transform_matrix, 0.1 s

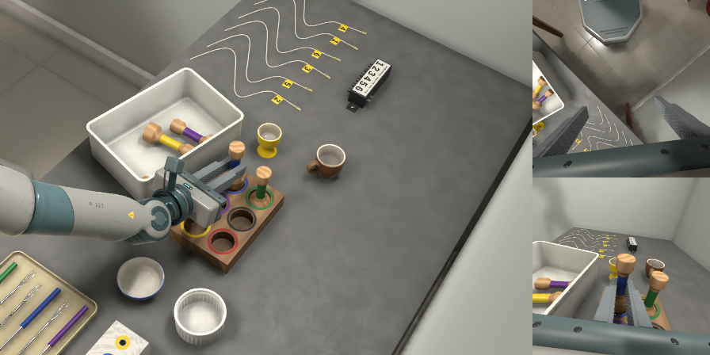R 633 -514 88, 82 47 -34, 50 -87 0, 17. L 585 6 321, 0 0 -100, 0 100 0, 128. Camera 271 -1283 1182, 30 53 -80, 92 -38 9
right matrix: 0.294 0.498 0.816 0.633 0.173 -0.867 0.467 -0.514 0.940 0.003 -0.341 0.088; gripper: 0.017
left matrix: -1.000 -0.002 -0.002 0.585 -0.002 1.000 0.002 0.006 0.002 0.002 -1.000 0.321; gripper: 0.128

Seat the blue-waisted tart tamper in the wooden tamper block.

right matrix: 0.295 0.496 0.816 0.632 0.173 -0.868 0.465 -0.515 0.940 0.004 -0.342 0.073; gripper: 0.000
left matrix: -1.000 -0.002 -0.001 0.585 -0.002 1.000 0.001 0.006 0.001 0.001 -1.000 0.321
